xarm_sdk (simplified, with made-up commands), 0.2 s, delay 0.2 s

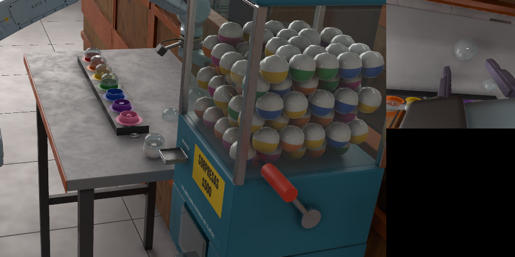R 722 134 61, -1 0 -100, 34 -94 0, 60. Base. Camera 111 -1442 703, 34 83 -43, 94 -34 8
arm.set_servo_cartesian([721.6, 134.1, 61.1, 180.0, 0.5, 19.9])
arm.set_gripper_position(712)
base.move(0.0, 0.0, 0.0)

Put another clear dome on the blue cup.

arm.set_servo_cartesian([732.2, 131.9, 59.3, 180.0, 0.2, 19.9])
base.move(0.1, 0.0, 0.0)
